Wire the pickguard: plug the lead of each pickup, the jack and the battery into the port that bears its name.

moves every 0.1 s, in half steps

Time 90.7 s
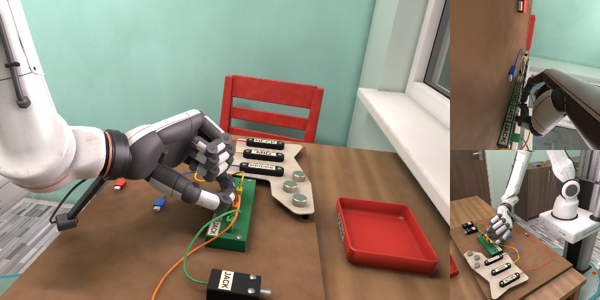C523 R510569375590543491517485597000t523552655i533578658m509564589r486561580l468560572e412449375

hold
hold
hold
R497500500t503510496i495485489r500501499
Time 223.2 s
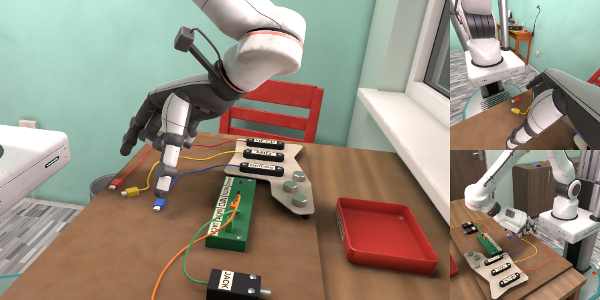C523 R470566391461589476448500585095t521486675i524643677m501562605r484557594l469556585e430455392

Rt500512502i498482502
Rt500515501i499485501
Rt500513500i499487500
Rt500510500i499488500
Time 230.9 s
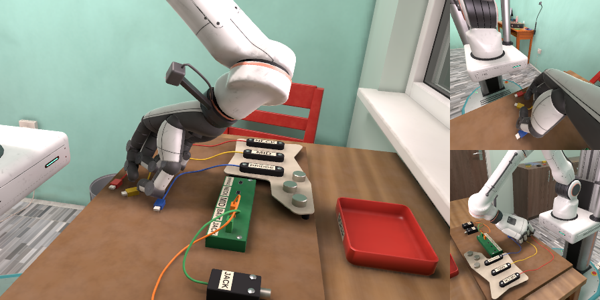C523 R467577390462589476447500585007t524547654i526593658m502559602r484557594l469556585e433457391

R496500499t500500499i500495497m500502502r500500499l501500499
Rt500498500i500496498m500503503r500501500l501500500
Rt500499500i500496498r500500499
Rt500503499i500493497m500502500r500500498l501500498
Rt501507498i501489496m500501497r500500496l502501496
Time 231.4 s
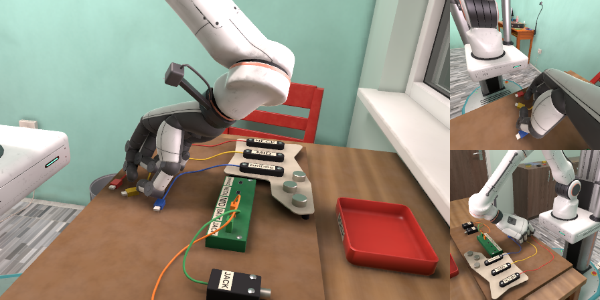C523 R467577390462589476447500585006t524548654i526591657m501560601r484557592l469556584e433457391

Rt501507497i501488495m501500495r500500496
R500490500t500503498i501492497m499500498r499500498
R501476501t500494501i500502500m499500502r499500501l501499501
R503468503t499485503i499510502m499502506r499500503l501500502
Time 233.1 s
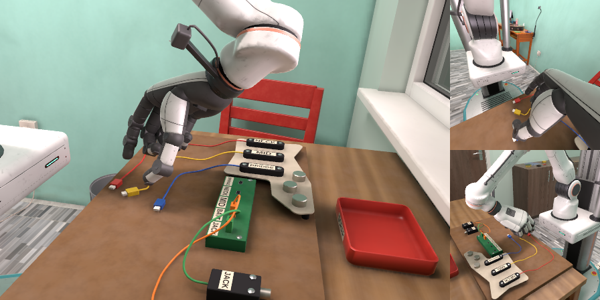C523 R469566391462589476447500585073t524510676i523630678m504578652r484558632l471551609e429454392

Rt498475499i507519499m494568526r497590541l486588542
Rt497490498m499534505l489575508
Rm501517499r500521498l499537492
Rm499507500r501507498l502514493
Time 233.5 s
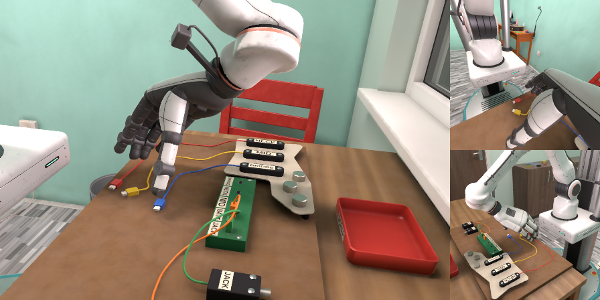C523 R469566391462589476447500585136t522485675i529648677m499643678r480645674l458639650e429454392

Rr501504499
Rm500501500
Rm503500500
hold
Rm501500500r501500500
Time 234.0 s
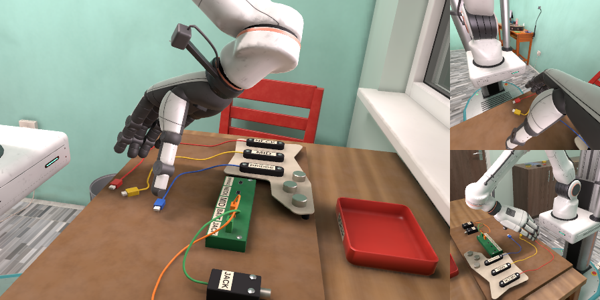C523 R469566391462589476447500585136t522484675i530649677m503649678r482650673l460647646e429454392

Rm502500500
hold
Rm502500500
hold
Rm501500500
hold
Rm501500500
Rm501500500
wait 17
Rm500499500
Ri498500500m500485501r500493501l500499500
Ri495500500m500449487r500461498l501482507
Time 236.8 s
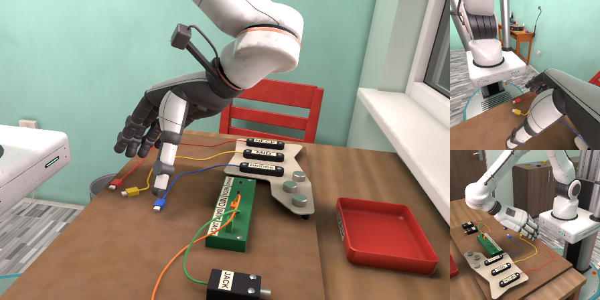C523 R469566391462589476447500585136t522484675i529649677m505646678r482648673l460647646e429454392

Ri493499500m502424455r502417467l507438503
Ri494499500m503434437r504419431l511412470
Rm503466449r505455430l508433435
Rr502489460l505474441
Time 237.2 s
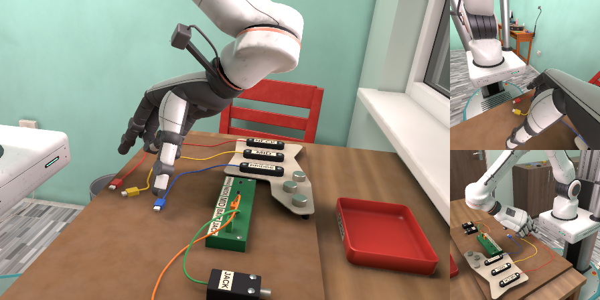C523 R469566391462589476447500585101t522484675i522648677m508566625r485559622l467566634e429454392

Rm501497490r500499489l500498471
Rm500500493r500500497l501501492
Rt500502501i500497501r500501495l501500495
Rt500508501i500491501r500501495
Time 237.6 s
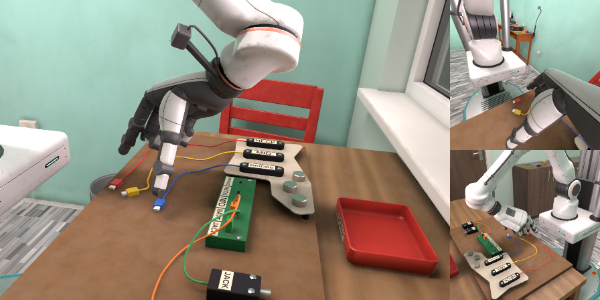C523 R469566391462589476447500585098t522484675i522647677m509562607r486557598l470555587e429454392

Rt500511501i500488501
Rt500513501i500489500
Ri500489500
Ri500488500
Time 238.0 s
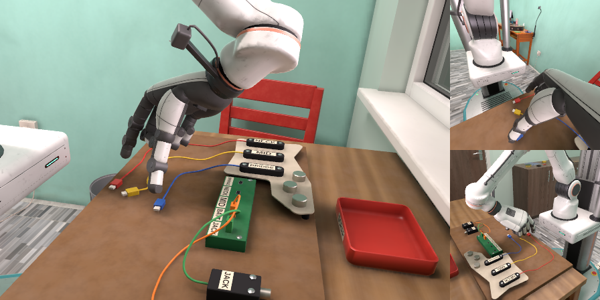C523 R469566391462589476447500585077t522499678i522631678m508562606r486557594l470556584e429454392

Ri500488500
Rt499501498i499488500
Rt499508499i499488496
Rt500510500i500488490
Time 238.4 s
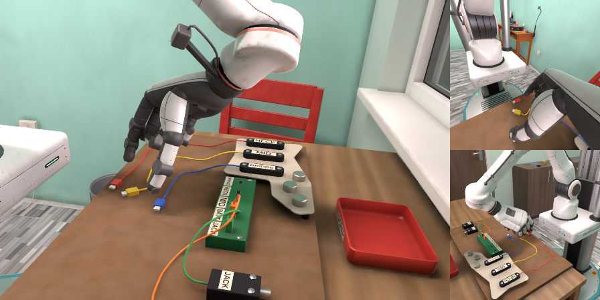C523 R469566391462589476447500585064t521503677i521615677m508562606r486557594l470556584e429454392

Rt500511500i502488482
Rt500511500i502489483
Rt500510499i502490489
Rt500510495i501490496
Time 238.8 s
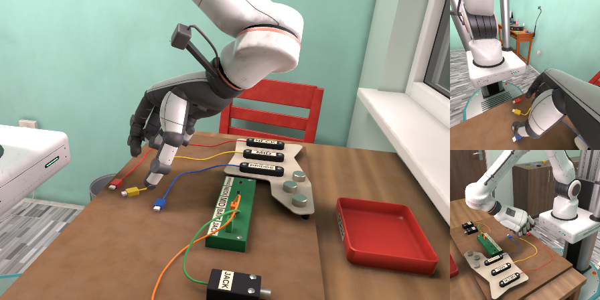C523 R469566391462589476447500585044t521515677i523600658m508562606r486557594l470556584e429454392

Rt501510488i501494499
Rt502512480i501495500
Rt502511483i501496500
Rt501510490i500496500
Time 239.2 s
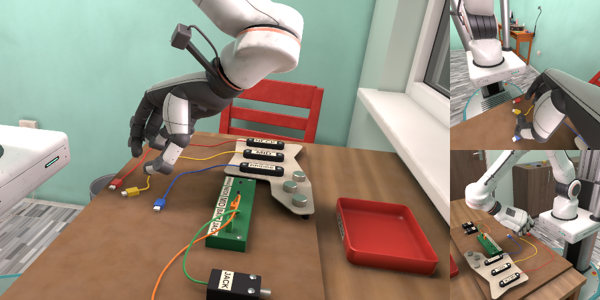C523 R469566391462589476447500585023t523532658i525592657m508562606r486557594l470556584e429454392

Rt501509497
hold
Rt501505500
hold
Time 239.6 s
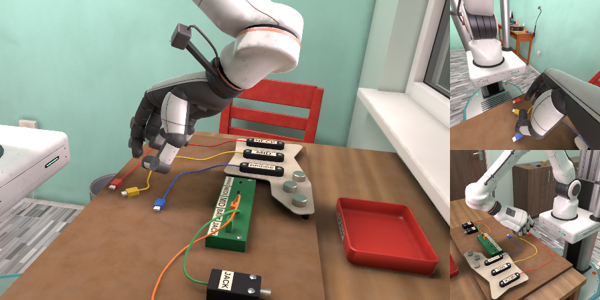C523 R469566391462589476447500585013t524541655i525590657m509562606r486557594l470556584e429454392

Rt500502500
Rt499499499i500498499
Rt500502498i501495498m500500497r500500497l500500498
Rt500500499i500499500m500501500r500500499l500500501
Rt501504499i501497499m500500499r500500498l500500499
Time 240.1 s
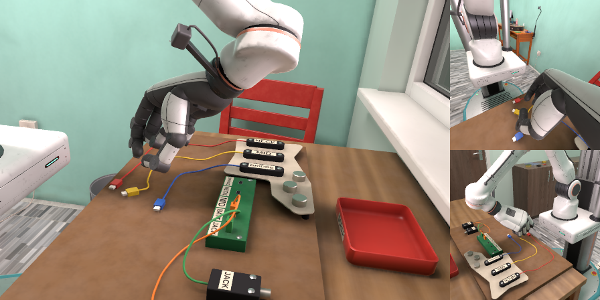C523 R469566391462589476447500585010t524543653i525588656m509562604r486557593l470556584e429454392

Rt500500501i499502501m500500502r500500501l500500501
Rt500500501r500500501
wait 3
R499500499
hold
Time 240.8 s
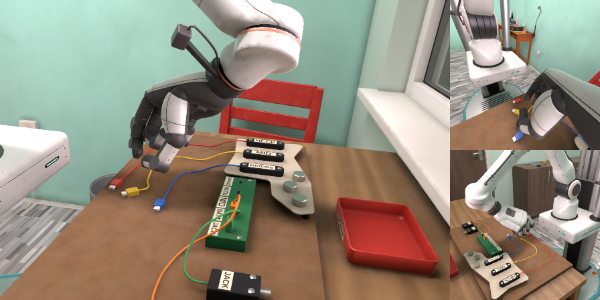C523 R469566391462589476447500585010t524544654i525590657m509561605r486557593l469556584e429454392

hold
R497500500
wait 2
R500500500
R500502500
R497502500
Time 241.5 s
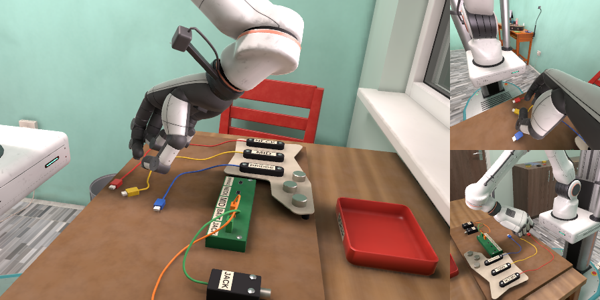C523 R469566391462589476447500585010t524544654i525590657m509561605r486557593l469556584e429454392

hold
R497502500
R499502499
R499502499
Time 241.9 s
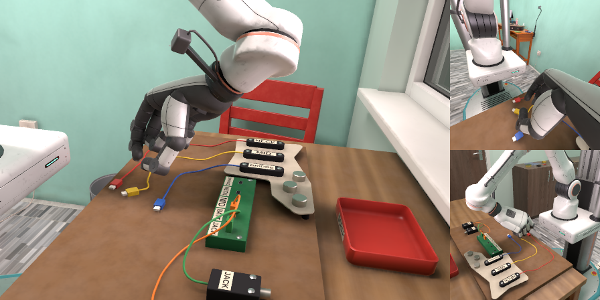C523 R469567391462589476447500585010t524544654i525590657m509561605r486557593l469556584e429454392

R499502499
R497504500
R497504500
R499502499
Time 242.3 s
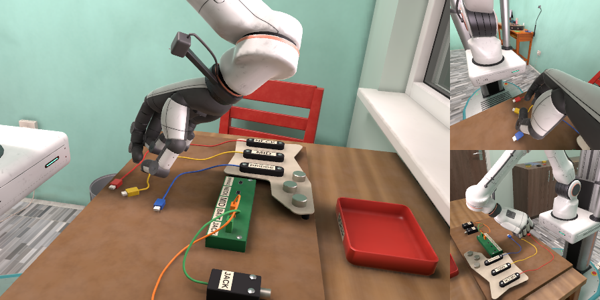C523 R469568391462589476447500585010t524544654i525590657m509561605r486557593l469556584e430455392

R499504499
R497504500
R497504500
R499506499
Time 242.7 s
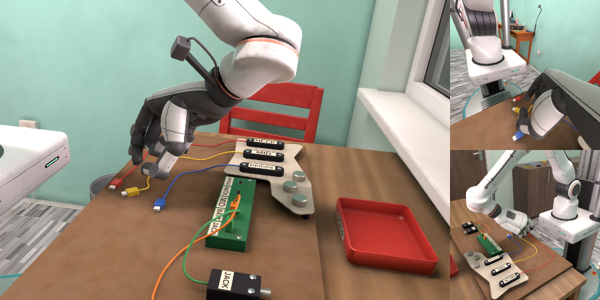C523 R469569391462589476447500585010t524544654i525590657m509561605r486557593l469556584e430455392

R499506499
R497506500
R497508500
R497508500
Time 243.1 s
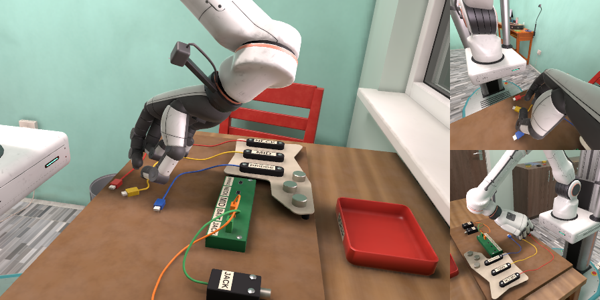C523 R469571391462589476447500585010t524544654i525590657m509561605r486557593l469556584e431456392

R497508500
R499508499
R499508499
R499510499
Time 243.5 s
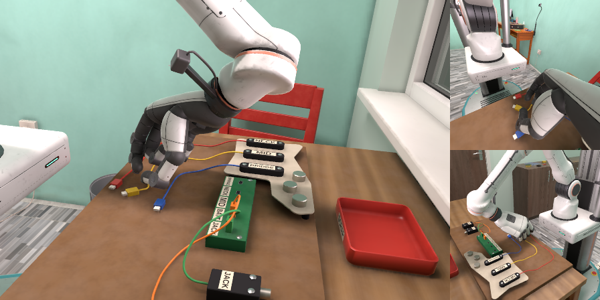C523 R469573391462589476447500585010t524544654i525590657m509561605r486557593l469556584e432457392

R497510500
R497510500
hold
hold
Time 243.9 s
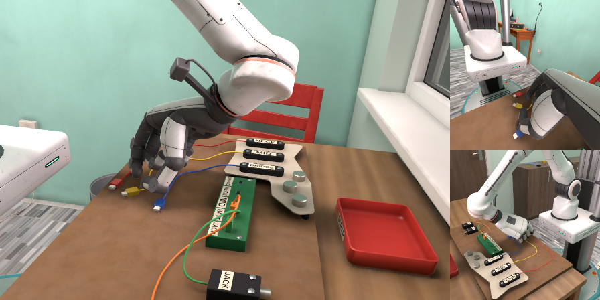C523 R469576391462589476447500585010t524544654i525590657m509561605r486557593l469556584e433457392

hold
R496500499
R494504497
R493508496500502500500
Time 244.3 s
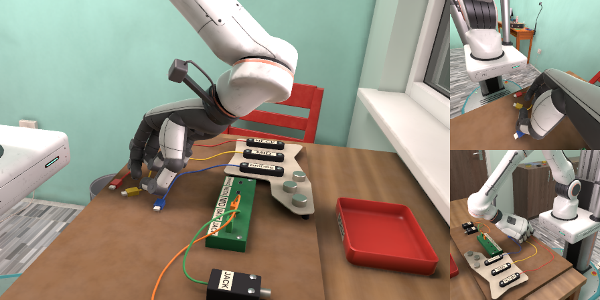C523 R468576390462589476447500585010t524544654i525590657m509561605r486557593l469556584e433457392

R493508496
R492506494
R490506496
R492506497
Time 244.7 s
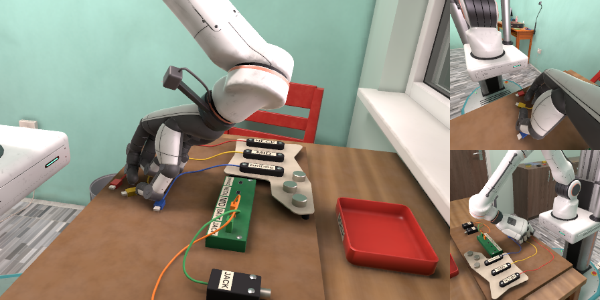C523 R467578389461589477448500585010t524544654i525590657m509561605r486557593l469556584e433457391

R496506499
R499504499
R500504500
R497498500
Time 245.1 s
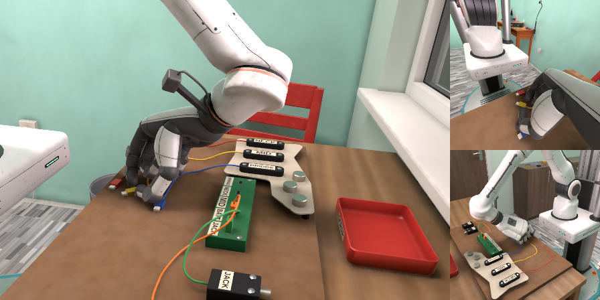C523 R467579389462589476448500585010t525544654i525590657m509561605r486557593l469556584e434458391

hold
hold
hold
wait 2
R500498500
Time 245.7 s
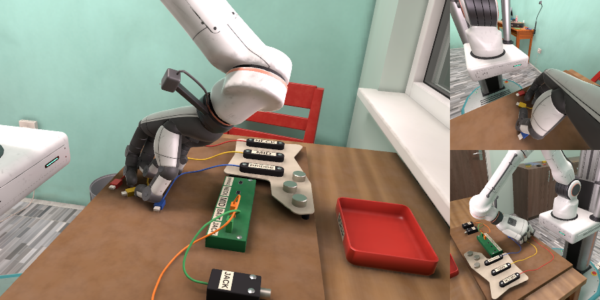C523 R466579389462589477448500585010t525544654i525590657m509561605r486557593l469556584e433458391

hold
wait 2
Rt500505500i501495500
hold
Ri501494500
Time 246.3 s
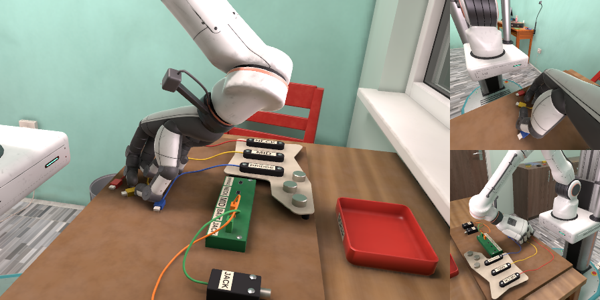C523 R467579389462589477448500585007t525546654i525588657m509561605r486557593l469556584e434458391

Rt499503500i500494499
Ri500495499
Rt500502500i501495500
Rt500503500i500495500
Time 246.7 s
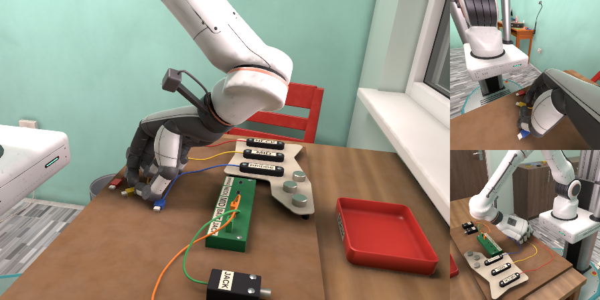C523 R467579389462589477448500585000t524550654i526581657m509561605r486557593l469556584e434458391

Rt500504500i500495500
Rt500501499i500498499m500501500
Rt501503498i501496497m500501497r500501497l501500498
Rt501504497m500500495r500500496l501501496
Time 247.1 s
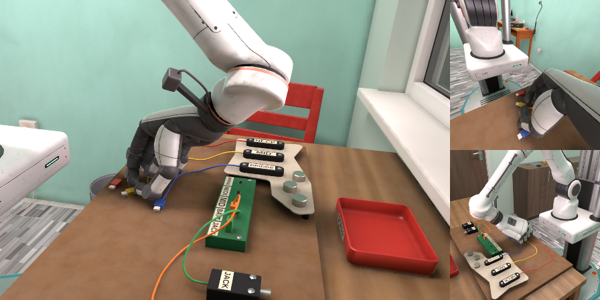C523 R467579389462589477448500585000t524550655i526580657m509562604r486557593l470556584e433458391

Rt501507497i501493497r500500496
Rt501508497m500500495r500500496l501501496
Rt501505498i501495498m500500496r500500496l501501497
Rt501506498m500500496r500501496l500501497
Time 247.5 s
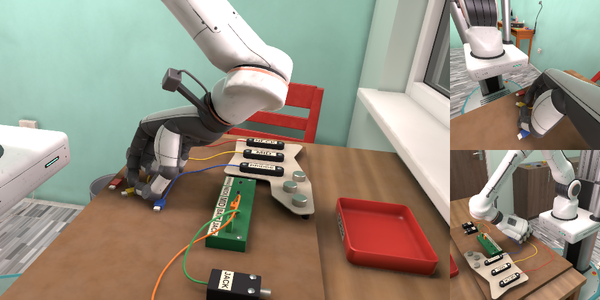C523 R467579389462589477448500585000t524550655i526579657m509562599r486557588l470557579e434458391

Rm500500496r500501496l500501497
Rm500500496r500501496l500501497
Rm500500496r499501496l500501497
Rm500501497
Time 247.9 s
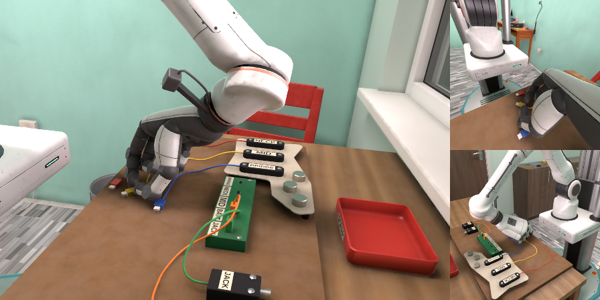C523 R467579389462589477448500585000t524550655i526580657m509562593r486558583l470558575e434458391

Rr499502498
hold
hold
R499490499506502494500
R503480497511506489500
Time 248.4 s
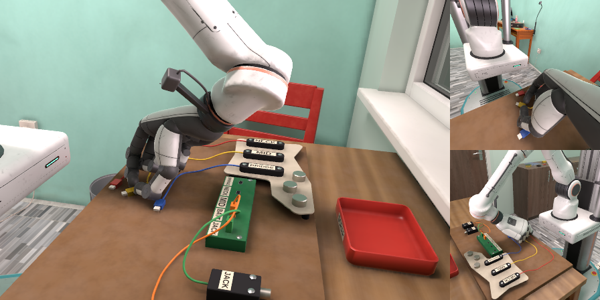C523 R467578389463590478448499586000t524550655i526580657m509563591r485560581l469559574e432457390

R504476496516508482500m500501499r500501499l500500499
R506480494520510478500
R510480493523512475500
R514482492523512475500
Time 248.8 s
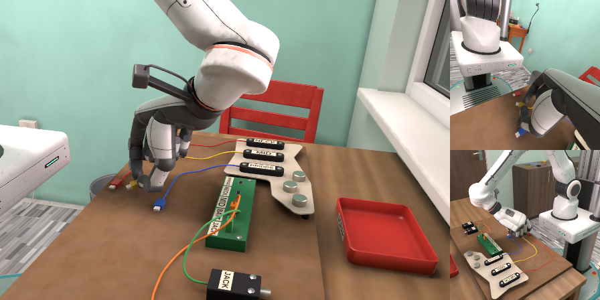C523 R470574389477597494454495589000t524550655i526580657m509564590r486561580l469559573e424452387

R517484492520512475500
R518486493519512473500
R520484492517512472500
R520486492517512472500
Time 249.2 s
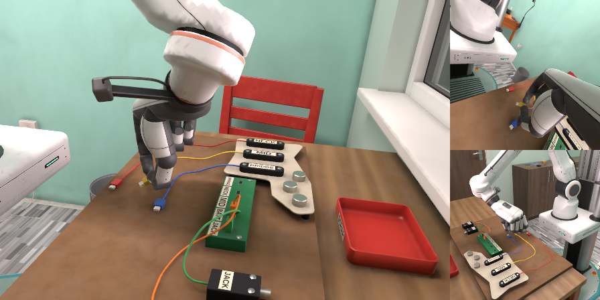C523 R475570388498600509461490591000t524550655i526580657m509564590r486561580l469559573e417448384

R523488492516514470500
R523490492514514472500i501494497m500500499
R524490490513514470500i501495498
R526492489512514469500
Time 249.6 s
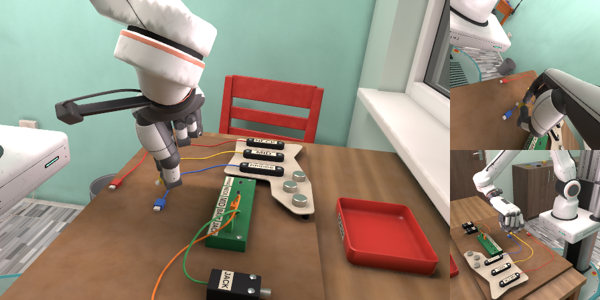C523 R482568386521596520468488594000t524550655i526579657m509564590r486561580l469559573e411446382

R526492489510516470500i501495497
R527492490507516470500t501506497i501493496
R527492490506516469500i501494497
R527494490506518469500r500501499
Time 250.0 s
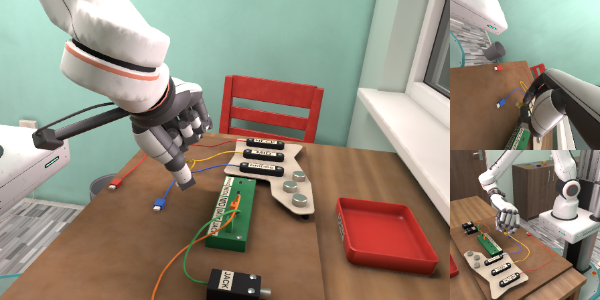C523 R490566383545587522477488596000t524550655i527579657m509564590r486561580l469559573e406445382

R527496490506518469500t501506498l501501499
R527496490506518469500t501507497
R527498490503518469500i500493496
R528498492500518469500m500500499
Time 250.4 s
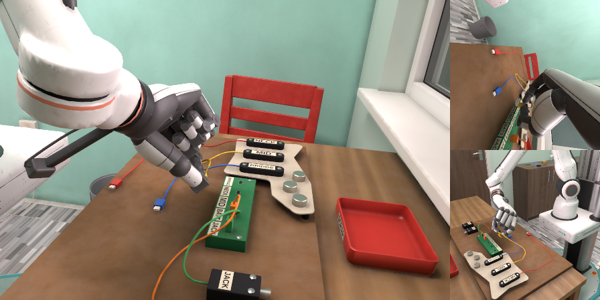C523 R497564381566573517487489599000t524550655i526579657m509564590r486561579l469560572e404444381

R526500492499520470500i501493496
R523502492500520472500t501509496i501492496
R523502495499520470500i502491495
R523504495498522472500t501510495i502490495
